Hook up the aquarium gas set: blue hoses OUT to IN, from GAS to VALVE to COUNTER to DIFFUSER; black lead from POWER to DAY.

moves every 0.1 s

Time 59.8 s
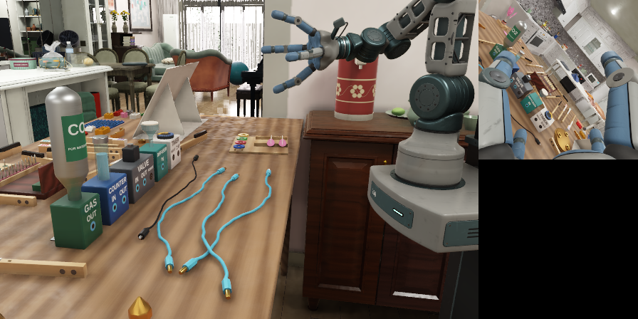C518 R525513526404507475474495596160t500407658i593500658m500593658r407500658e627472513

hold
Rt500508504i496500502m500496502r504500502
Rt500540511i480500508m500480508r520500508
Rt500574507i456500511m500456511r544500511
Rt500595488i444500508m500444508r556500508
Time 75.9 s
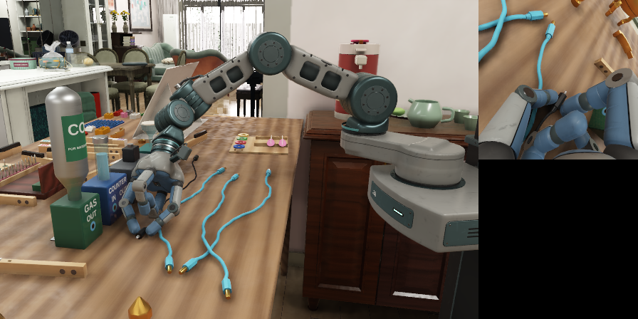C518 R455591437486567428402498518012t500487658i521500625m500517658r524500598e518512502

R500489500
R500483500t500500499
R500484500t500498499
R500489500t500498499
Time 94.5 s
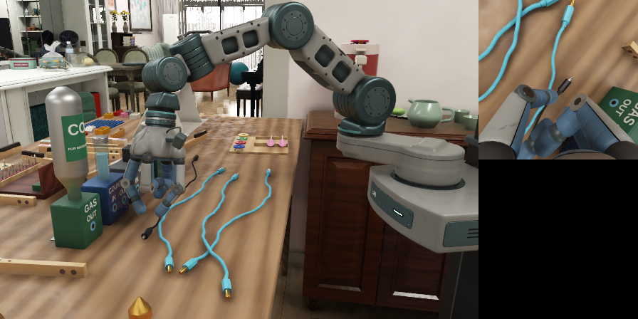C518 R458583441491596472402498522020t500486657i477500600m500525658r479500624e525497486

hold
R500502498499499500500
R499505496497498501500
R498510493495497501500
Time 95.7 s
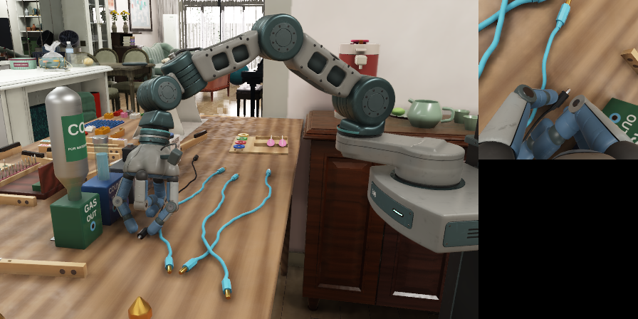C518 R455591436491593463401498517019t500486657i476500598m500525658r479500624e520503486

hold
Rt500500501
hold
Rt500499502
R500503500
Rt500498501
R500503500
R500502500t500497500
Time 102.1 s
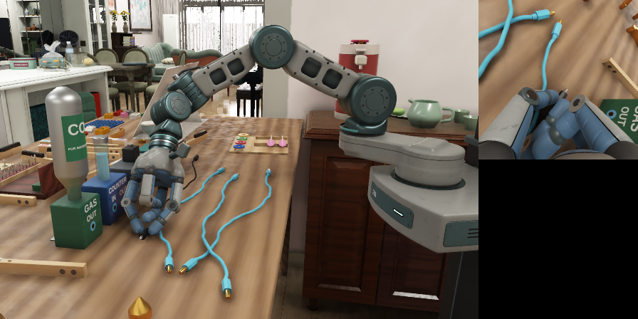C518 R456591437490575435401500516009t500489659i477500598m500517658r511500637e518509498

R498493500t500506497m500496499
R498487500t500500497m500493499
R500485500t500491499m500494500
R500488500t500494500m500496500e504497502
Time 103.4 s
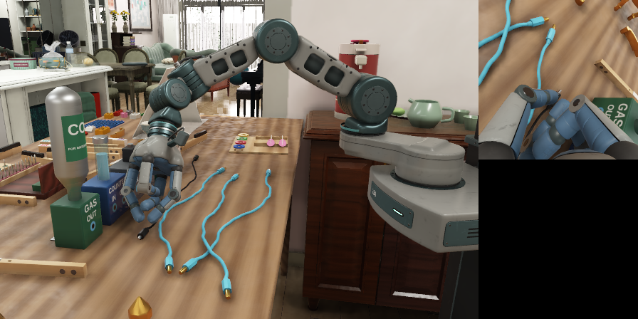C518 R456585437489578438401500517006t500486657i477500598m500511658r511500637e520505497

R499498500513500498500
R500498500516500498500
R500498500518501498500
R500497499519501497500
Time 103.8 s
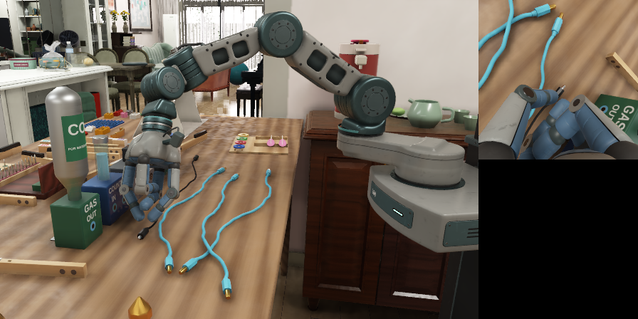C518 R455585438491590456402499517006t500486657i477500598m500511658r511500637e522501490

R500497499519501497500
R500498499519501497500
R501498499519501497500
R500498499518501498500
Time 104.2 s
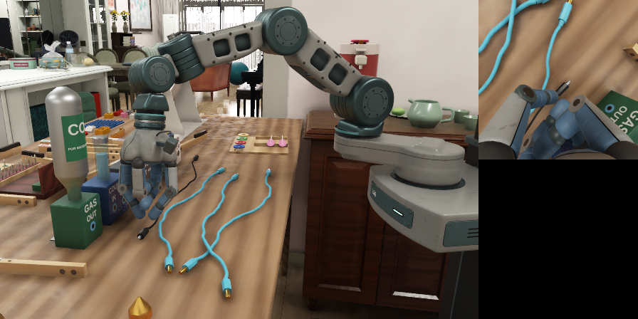C518 R456584438495598481402499519006t500486657i477500598m500511658r511500637e521500479

R500499499515500498500
R501499500512500498500
R500500500508500499500
R500500500505500500500
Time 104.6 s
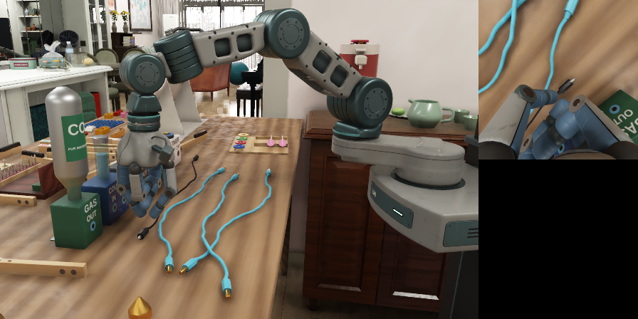C518 R456583438498600498402498518006t500486657i477500598m500511658r511500637e521502470

R500500500
hold
hold
hold
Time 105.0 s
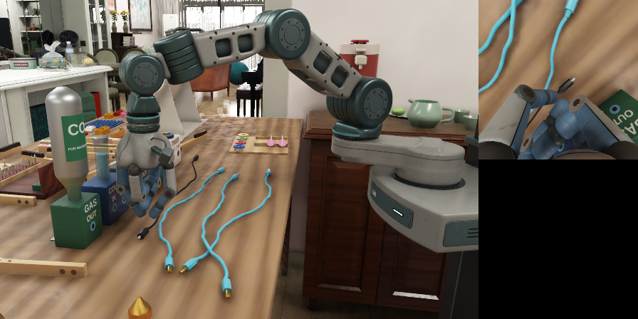C518 R456583439497600500402497518006t500486657i477500598m500511658r511500637e521502469

Rt500514500i522500519m500505483r480500495
Ri544500531m500509467r468500488
Ri536500522
Rt500504499i523500512
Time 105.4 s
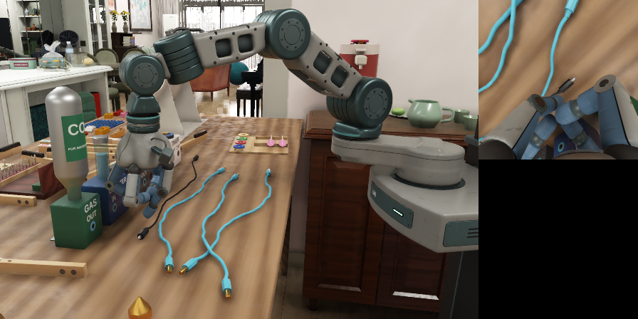C518 R456583439497600500402497518000t500500658i512500623m500518628r482500627e521502469

Rt500501500i508500501
Ri506500500m500502498
Ri505500500
Ri504500501
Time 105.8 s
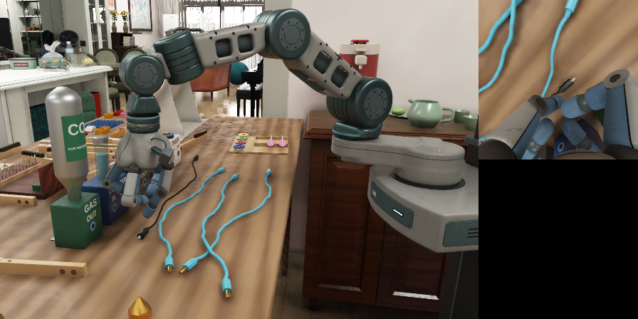C518 R456583439497600500402497518002t500500658i519500624m500521625r479500625e521502469

hold
Rt500492501i495500502m500495502
Ri495500502
Rt500492501i495500502m500495502
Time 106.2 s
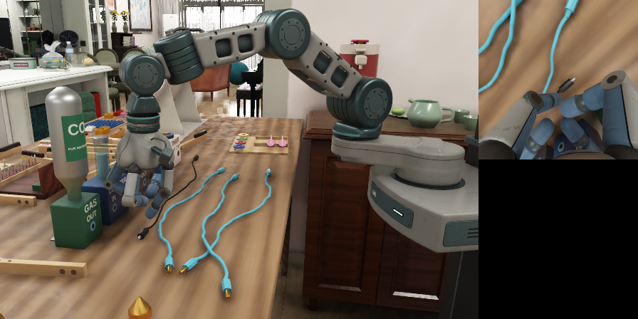C518 R456583439497600500402497518005t500493659i516500626m500517627r479500625e521502469

Rt500491500i495500502m500495502
Rt500494499i495500501m500495502
Ri495500501m500495501
Ri494500500m500495501
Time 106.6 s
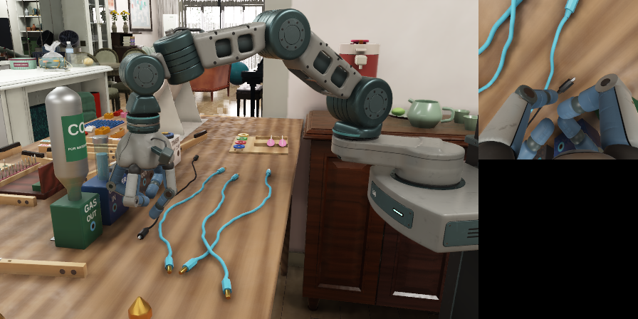C518 R456583439497600500402497518006t500486658i511500628m500512629r479500625e521502469

Ri494500499m500495501
Ri493500497m500495501
Ri493500496m500495501
Ri492500495m500495501
Ri492500494m500494501
Ri492500493m500494501
Rm500495501
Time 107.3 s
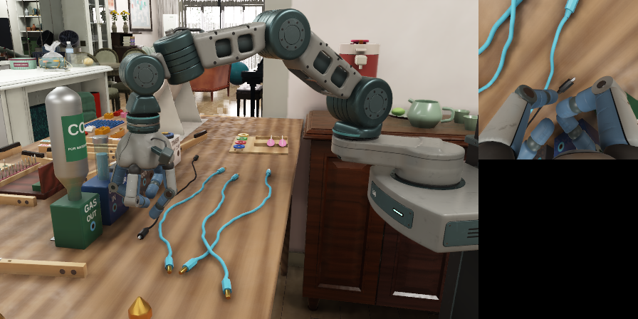C518 R456583439497600500402497518005t500486658i509500632m500510636r479500625e521502469

Rm500496502
Ri491500491m500497502
Rm500498502
Rm500498502
Rm500499503
hold
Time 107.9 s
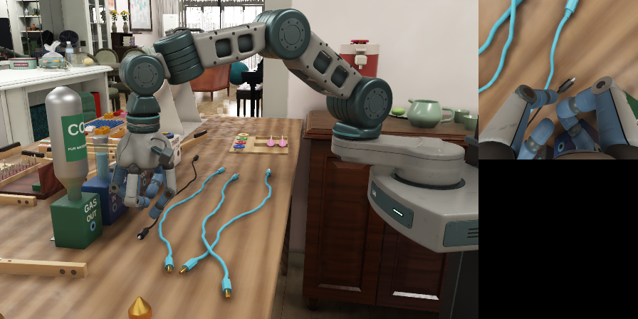C518 R456583439497600500402497518007t500486658i506500629m500512643r479500625e521502469

Ri492500492m500499502
Ri493500494m500501503
Ri493500495m500502504
Ri494500495m500502504
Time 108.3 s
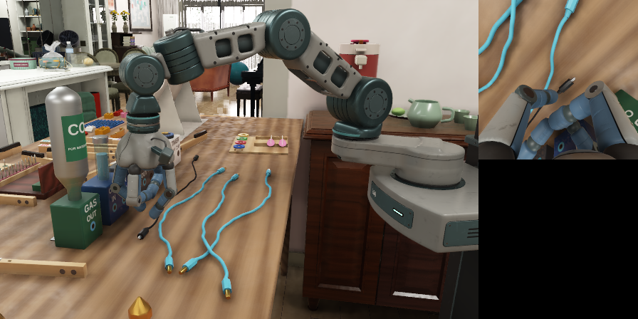C518 R456583439497600500402497518006t500486658i496500620m500512645r479500625e521502469

Ri494500495m500503504
Ri494500495m500504504
Ri494500494m500504504
Ri494500494m500504504
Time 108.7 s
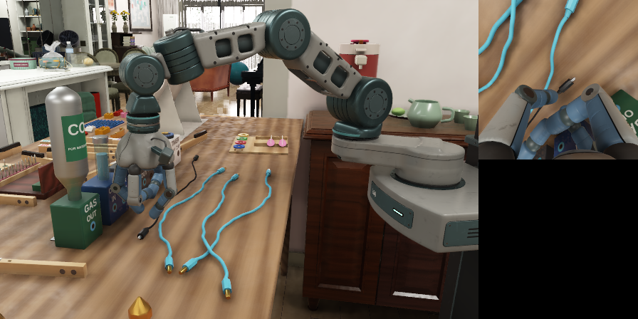C518 R456583439497600500402497518010t500486658i492500618m500515650r477500626e521502469

Ri494500493m500504504
Ri494500493m500504503
Ri494500493m500504503r503500498
Ri494500493m500504503
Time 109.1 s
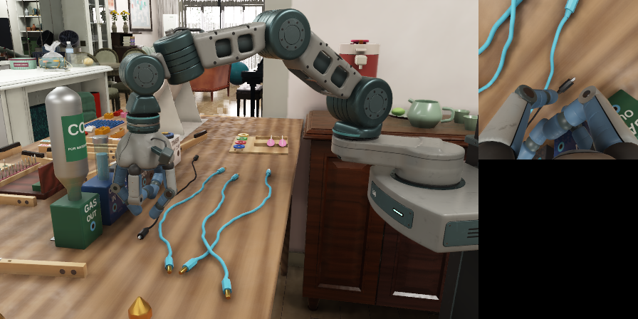C518 R456583439497600500402497518015t500486658i487500612m500520654r476500627e521502469

Ri495500494m500504503
Ri495500494
Ri495500494
Ri495500494
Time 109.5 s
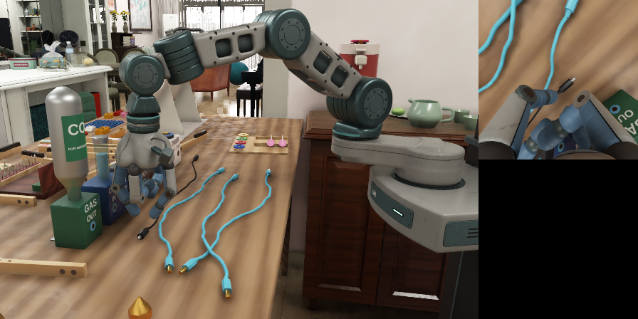C518 R456583439497600500402497518019t500486658i481500605m500524657r479500625e521502469

Ri495500494
hold
hold
R500501499
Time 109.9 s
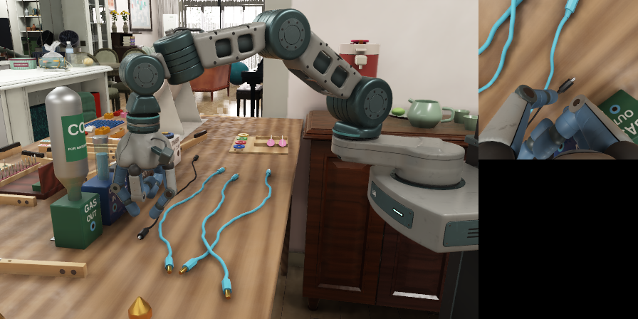C518 R456583439497600500402497518019t500486658i476500599m500524657r479500624e521502469

R500503498500501500500i500500499
R500507495
R500511492501501499500
R499514491e495511492
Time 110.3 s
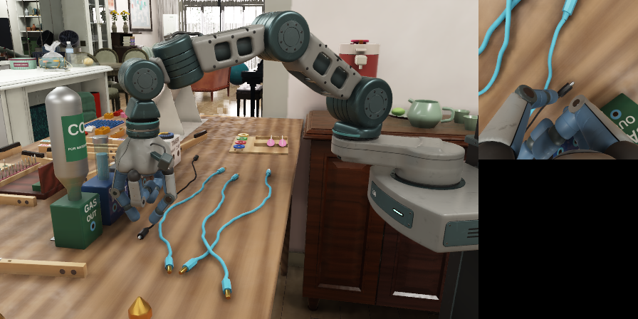C518 R456586437498600501402498519019t500486658i476500598m500524657r479500624e520503467

R498514492e496510494
R499512496e497508497
R499508497
R499505498
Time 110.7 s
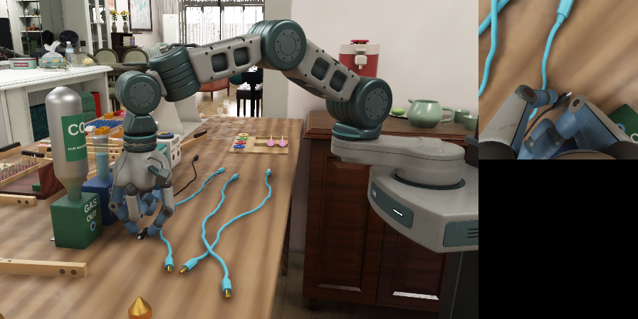C518 R455591434498600501402498520019t500486658i476500598m500524657r479500624e518507465

hold
R500502500
hold
Rt500499500
Rt500498501
hold
Rt500499501m500494501r505500502
Rt500506501
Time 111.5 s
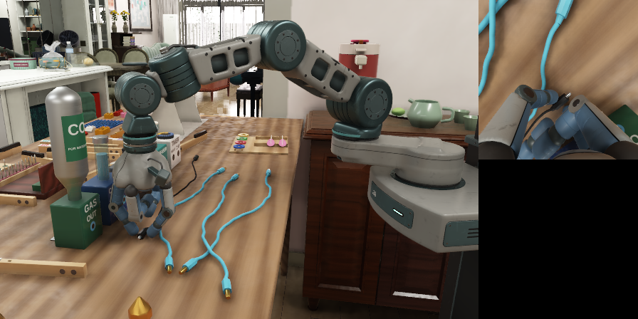C518 R455591434498600501402498520016t500487657i476500598m500522658r481500626e518507465

Rt500509500m500494500r505500502
Rm500494500r505500502
Rt500508499m500494500r505500502
Rt500505498m500494500r505500501
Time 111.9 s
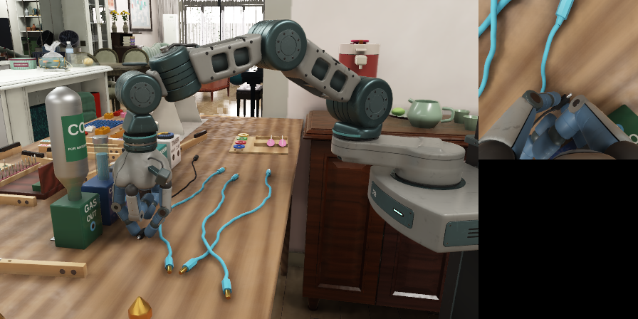C518 R455591434498600501402498519008t500493659i476500598m500520660r487500628e518507465

Rt500504496m500494500r505500501
Rt500495499m500494500r505500501
Rt500491500m500493499r505500501
Rt500492499m500493498r505500501
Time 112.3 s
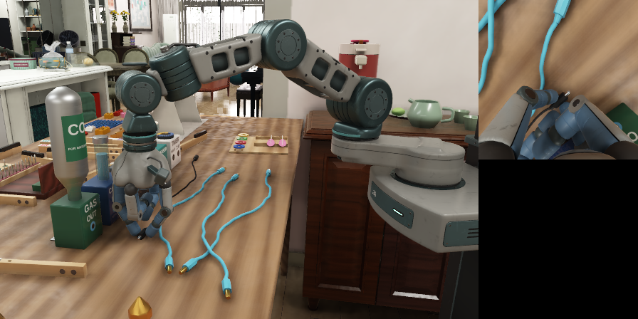C518 R455591434497600501402497520011t500485659i476500598m500516660r493500629e518507465

R501504500500500499500t500498497r505500501
R502504500t500504498m500495499r506500501
Rt500508500m500495499r506500500
Rm500495499r506500500
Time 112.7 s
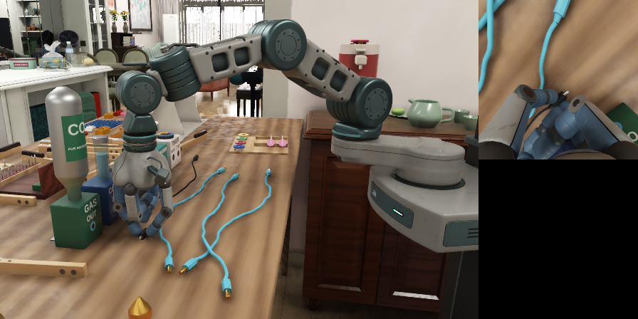C518 R455591434497600501402497520008t500486658i476500598m500514660r500500630e518507465

Rt500509500m500494498r506500500
Rt500509500m500493498r506500500
Rt500512497r506500500
Rt500513494r506500500
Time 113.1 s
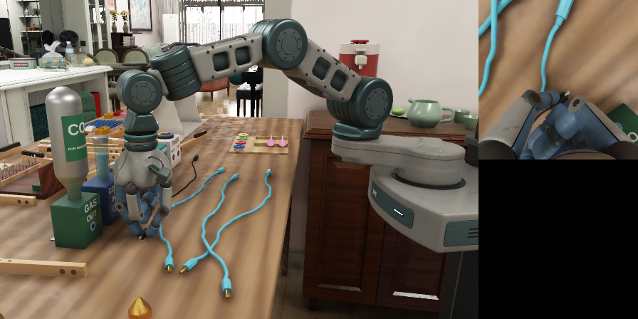C518 R455590434498600501402498520007t500490661i476500598m500516662r507500630e519506465

Rt500509493r506500499
Rt500502496m500491497r506500499
Rt500498497r506500499
Rt500500497r505500499
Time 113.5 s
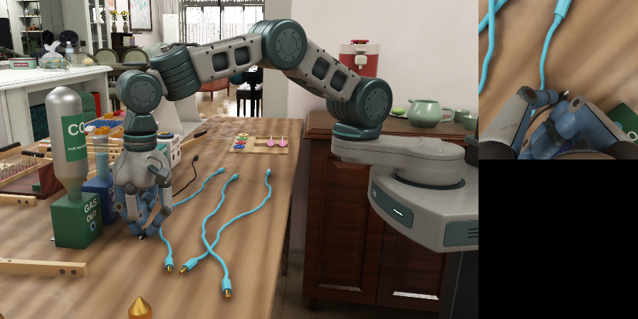C518 R455590434497600500402497520008t500486658i476500597m500513661r513500631e518507465

Rt500504499r503500501
Rt500509498
Rt500512498
Rt500514496
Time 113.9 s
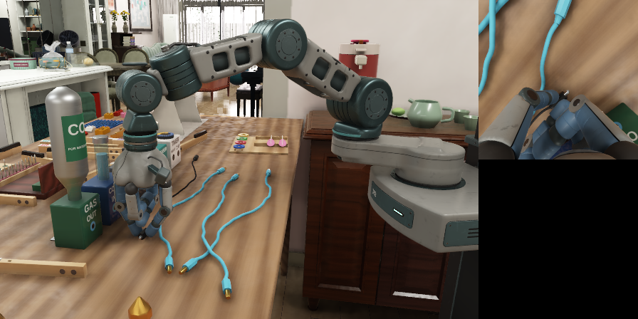C518 R455590434497600501402497520007t500489660i477500597m500514662r513500633e518506465

Rt500516493
Rt500516490
R499505501t500511492
R499503501t500506494
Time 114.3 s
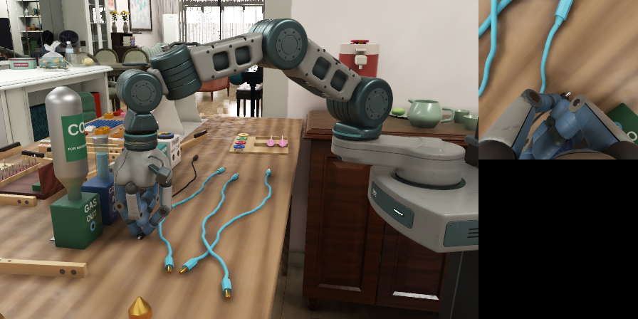C518 R455590434497600501402497520002t500496655i477500597m500517663r513500633e519506465

R499500501t500501496
R500496500
R500489500t500493505
R500486500m500493498
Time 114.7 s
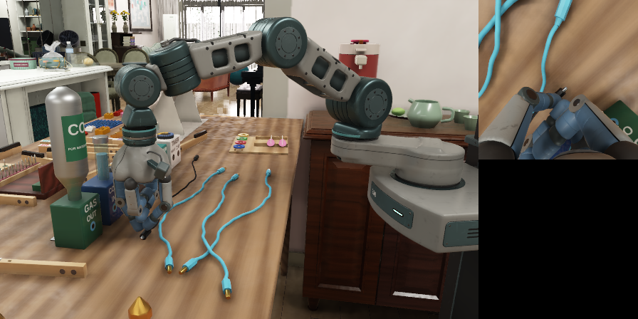C518 R455587434498600501402498520000t500491656i477500597m500509660r513500633e519506465

R500488501t500493506
R500492500t500500501
Rt500502499
Rt500503498
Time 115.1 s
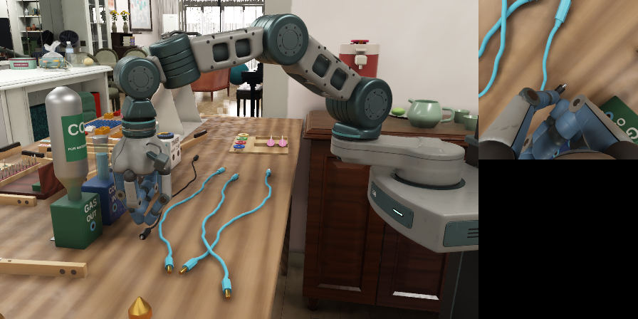C518 R455584434498600501402498520000t500490658i477500597m500507660r513500633e519504466

hold
hold
Rt500508500i514500515m500503492r486500498
Ri541500529m500511472r469500493
Ri541500526m500512468
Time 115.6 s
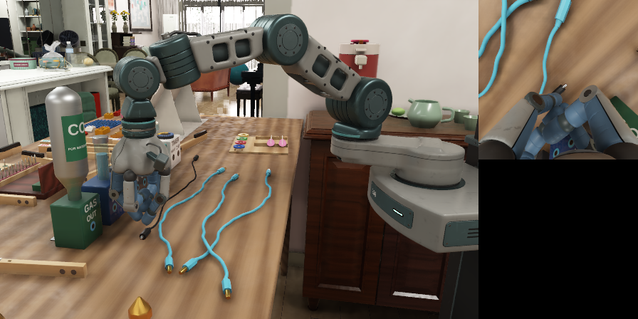C518 R455584434498600501402498520000t500496659i498500615m500513645r492500631e519504466

Rt500502500i530500516
Rt500503499i514500505m500506486
Ri506500501r495500497
Ri503500500
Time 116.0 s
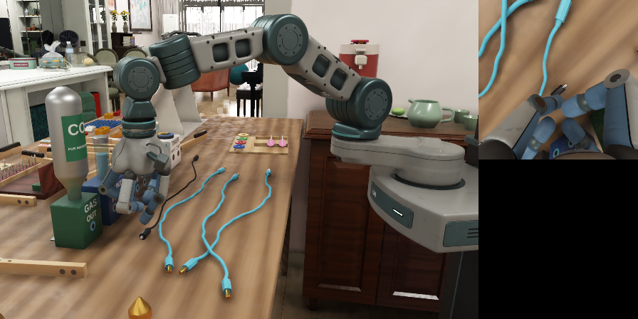C518 R455584434498600501402498520002t500499658i520500625m500520625r481500625e519504466

hold
hold
Rt500492501m500495502r505500502
hold
Rt500491500m500495502r505500502
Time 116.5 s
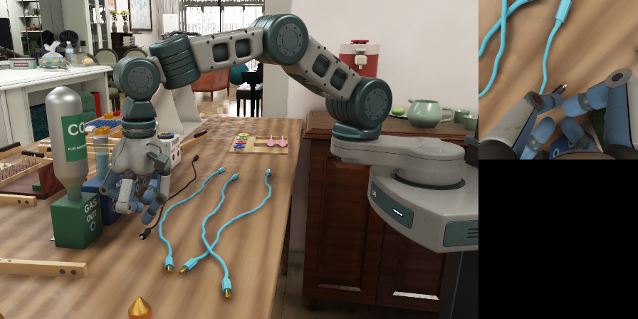C518 R455584434498600501402498520005t500494658i521500624m500517626r482500626e519504466

Rt500491500m500495502r505500502
Rt500491499m500495502r505500502
Rt500493500m500495501r505500501
Rm500495501r505500501
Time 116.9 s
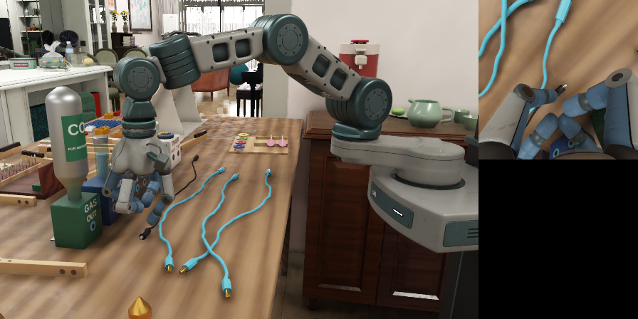C518 R455584434498600501402498520009t500484657i521500624m500512629r488500628e519504466

Rm500495501r505500501
Rm500495501r505500501
Rm500496502r504500502
Rm500498502r503500502
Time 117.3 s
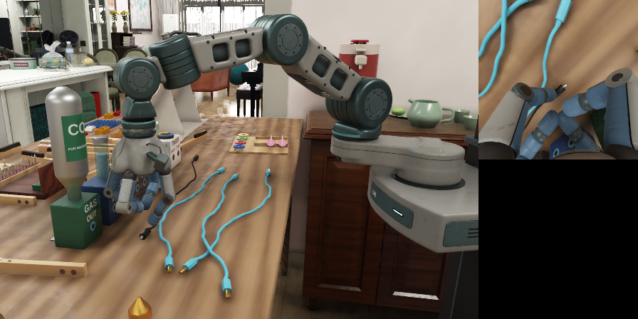C518 R455584434498600501402498520009t500482658i521500624m500510633r490500633e519504466

Rm500498503r502500503
Rm500499503r501500503
Rm500500503r500500503
R500500501500499500500m500501503r500500503
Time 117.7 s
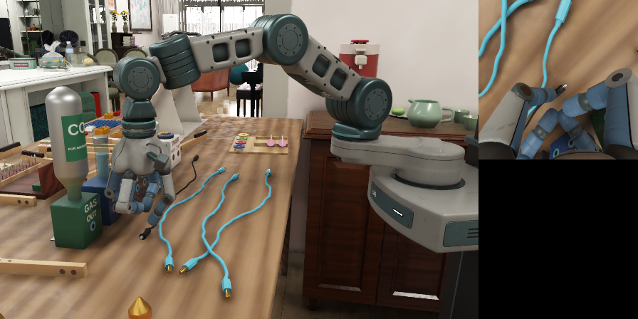C518 R455584434498600501402498520010t500482658i521500624m500511638r489500638e519504466

R501500501500496501500m500501504r499500503
R501500501500493502500m500501504r499500504
R501500501499489502500m500502504r498500504
R500500502499486503500m500503504r498500504
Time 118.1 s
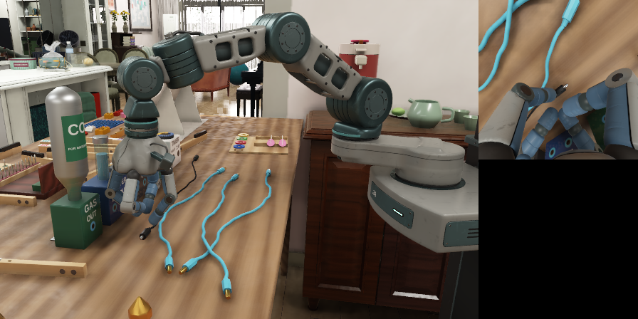C518 R455585435496600500401496510012t500482658i521500624m500513643r487500643e520503467

R501500502499484504500m500503504r497500504
R501499503499483504500m500503504r497500504
R501499503500483504500m500503504r497500504
R501500503500483504500m500503504r497500504
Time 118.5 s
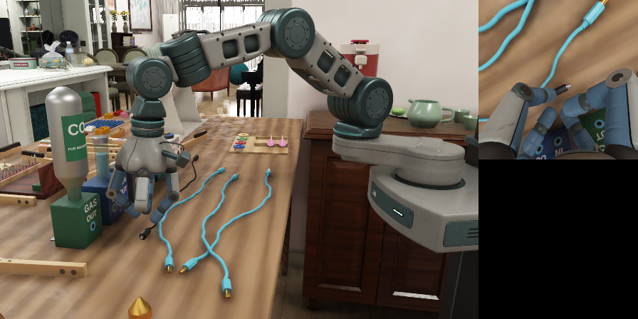C518 R455585436491600498401490486016t500482658i521500624m500517648r483500648e523501470

R501500502499483504500m500504504r496500504
R501500502499483503500m500504504r496500504
R500499503499483504500m500504503r496500504e505501510
R501500502499483504500m500504503r496500503
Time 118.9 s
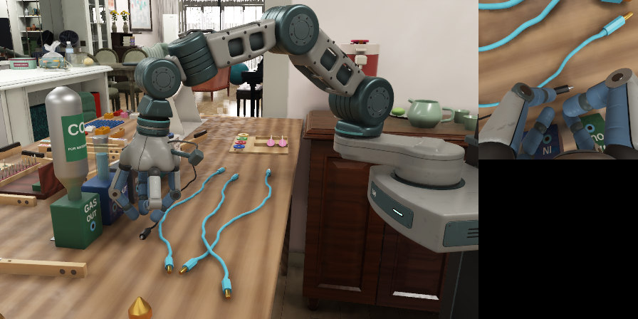C518 R456584436486599494409485462021t500482658i521500624m500522653r478500652e526500473

R501500503499483504500m500505503r496500503
R501500502499483503500m500504503r496500503
R501499503499485503500m500504503r496500503
R501499502500488503500r497500502
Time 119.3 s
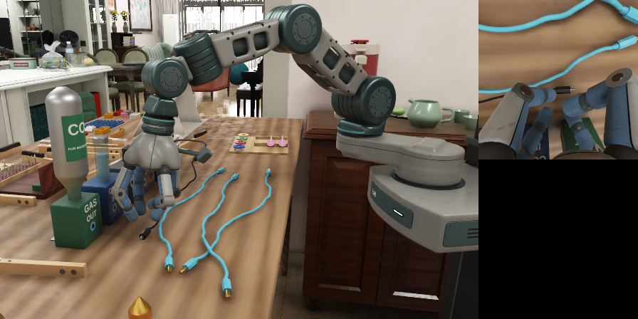C518 R456584437483598489421480442026t500482658i521500624m500527656r474500656e528499477

R501500502500492502500
R500501500500495501500r499500501
hold
hold
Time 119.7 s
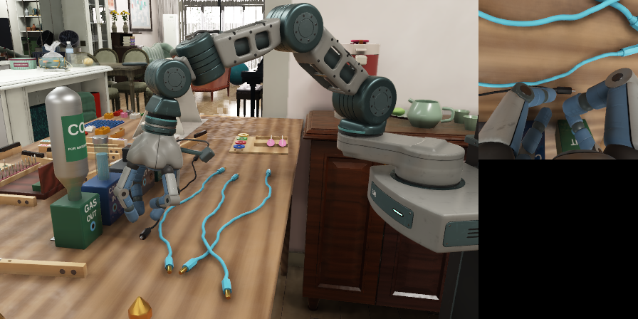C518 R456584438482598487427478435027t500482658i521500624m500528658r472500658e528499478

hold
Rt500516494
Rt500522487
Rt500522485
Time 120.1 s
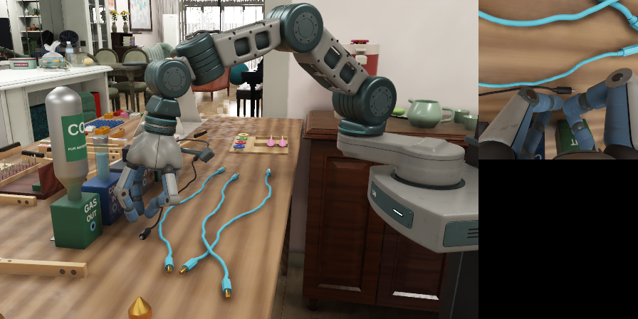C518 R456584438482598487427478435009t500500649i521500624m500528658r472500658e528499478

Rt500520483
Rt500518482
Rt500515484
Rt500513486
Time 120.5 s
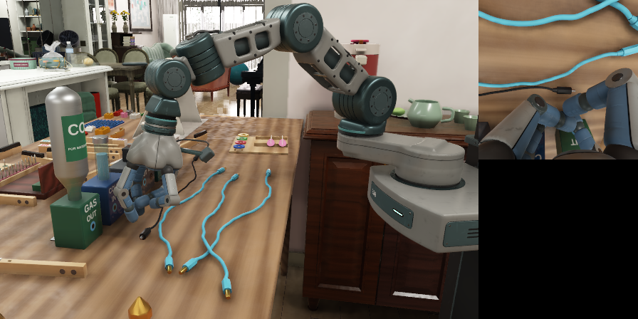C518 R456584438482598487427478435000t500522627i521500624m500528658r472500658e528499478

Rt500508491
hold
hold
R500500500500499501500
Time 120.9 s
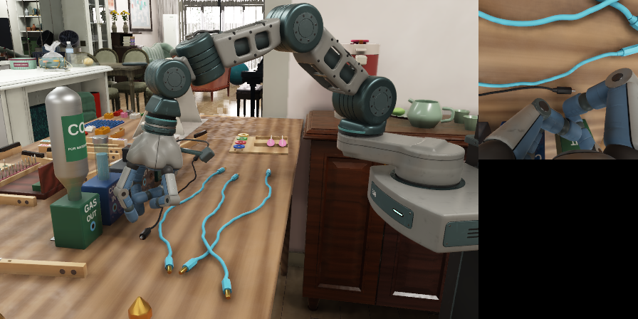C518 R456584438482598487427478435000t500528621i521500624m500529658r472500658e528499478

R500500501500497501500
R501500501499494501500
R501500502499491502500
R501499502499487503500
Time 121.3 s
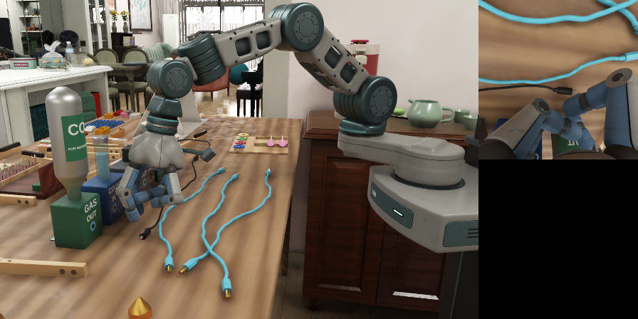C518 R456584438481597485435476428000t500528621i521500624m500529658r472500658e529498479

R501499502500484504500
R500500503500482504500
R500500503499482504500
R501500503499482504500
